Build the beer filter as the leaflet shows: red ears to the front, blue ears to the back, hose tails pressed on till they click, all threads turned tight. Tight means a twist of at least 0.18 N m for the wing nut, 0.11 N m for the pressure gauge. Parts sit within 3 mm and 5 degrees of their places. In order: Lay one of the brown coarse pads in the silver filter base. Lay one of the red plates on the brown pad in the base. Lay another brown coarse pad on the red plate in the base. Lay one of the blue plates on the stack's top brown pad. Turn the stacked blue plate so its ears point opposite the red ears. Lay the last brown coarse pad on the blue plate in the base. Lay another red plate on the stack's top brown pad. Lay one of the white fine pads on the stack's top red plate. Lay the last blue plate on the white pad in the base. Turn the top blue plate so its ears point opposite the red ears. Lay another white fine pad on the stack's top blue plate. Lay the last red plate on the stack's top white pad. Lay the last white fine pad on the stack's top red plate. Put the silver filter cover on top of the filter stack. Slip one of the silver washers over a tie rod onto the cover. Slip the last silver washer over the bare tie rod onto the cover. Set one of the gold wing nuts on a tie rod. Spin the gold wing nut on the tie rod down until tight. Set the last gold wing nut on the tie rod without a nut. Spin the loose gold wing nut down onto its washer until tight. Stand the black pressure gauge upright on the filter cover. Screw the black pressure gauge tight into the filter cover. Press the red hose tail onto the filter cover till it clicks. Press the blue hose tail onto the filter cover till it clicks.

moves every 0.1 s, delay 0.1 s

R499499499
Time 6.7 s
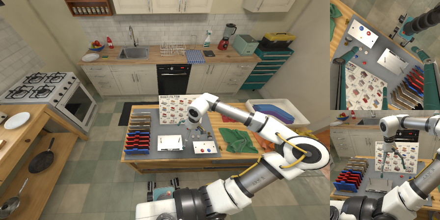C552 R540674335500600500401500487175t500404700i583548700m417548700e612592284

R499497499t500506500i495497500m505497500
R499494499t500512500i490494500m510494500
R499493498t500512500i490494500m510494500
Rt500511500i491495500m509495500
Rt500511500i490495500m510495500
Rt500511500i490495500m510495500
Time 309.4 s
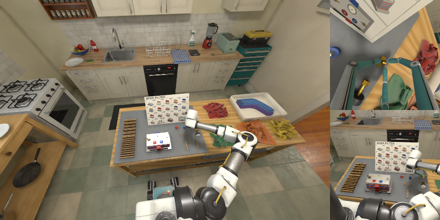C552 R578740400534589531589459520026t500480700i517509699m483510699e618656316

R500509499
R499505499
hold
hold
Rt500500501i498499500m502499500
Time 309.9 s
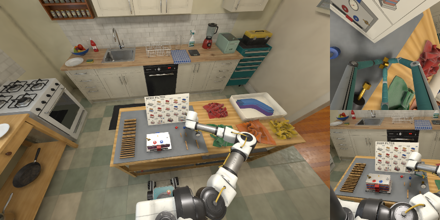C552 R578743400534589532589459521024t500484699i517509699m483510699e619657316

Rt500502501i493496500m507496500
R501503499t500503501i491495500m509495500
Rt500503501i496498500m504497500
Rt500503501i496498500m504497500
Rt500501499i496498498m504497498
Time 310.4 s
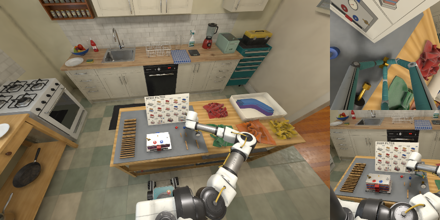C552 R578743400534589532589459521013t500489700i512507700m489507700e619657316

Rt500505497i490494496m510494496
hold
R499502499500500500500t500504499i490495497m509494497
hold
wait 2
R499500498
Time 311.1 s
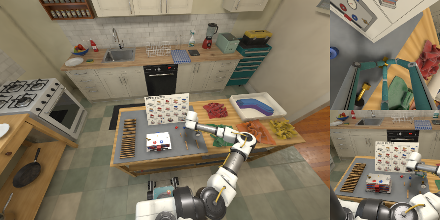C552 R578743400534588532589458520008t500492698i511505699m490506699e618657316

R499497498
R497490497499500501500
R494482495498500503500
R484474488496500510500t500503499i491497497m509497497
R473470480493499517500t500502499i492497497m508497497e512486487
R461469471490499525500e516486482
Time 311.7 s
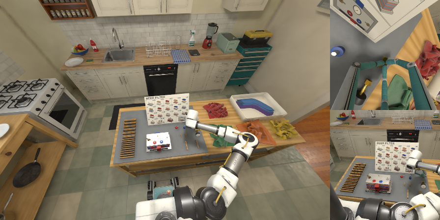C552 R574737397527592529592466522005t500492698i509504699m491503699e620654313

R453470465487498531500e517488480
R448471462486498534500e518492478
R447472461485498536500
R446474461485499536500
R447475461485499536500
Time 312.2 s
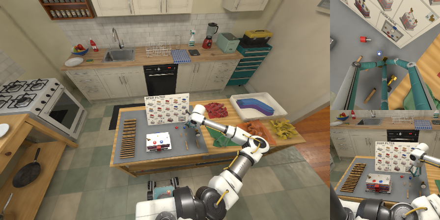C552 R553727381485598511596512526005t500492697i509503699m491503699e626651306

R447476461486499536500
R446477460486498537500
R446477460486498537500
R445478460487498537500
R445479460487499537500e509512486
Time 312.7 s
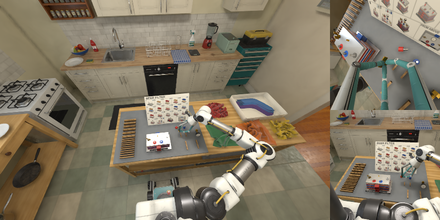C552 R529718365441581493578559521005t500492697i509503699m491503699e631654300

R445480460487499537500
R450482464488499534500
R457485469490499529500
R469489478493499520500
R481493486496499513500
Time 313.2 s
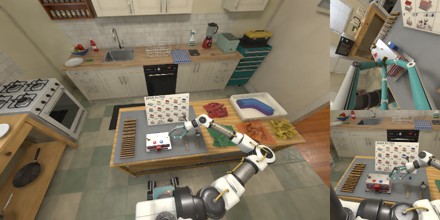C552 R509709351414548482546588511005t500492697i509503699m491503699e632659297

R490496492
hold
hold
hold
hold
hold
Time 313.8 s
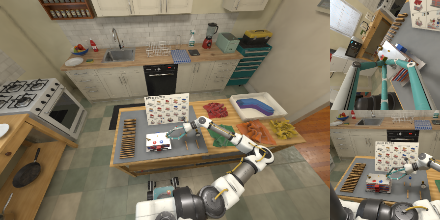C552 R507708349412542480541591509005t500492697i509503699m491503699e632660297

hold
R499500499
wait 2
R499502499500500497500
R500504499501500494500
R500506498501500491500
R501507499502500490500
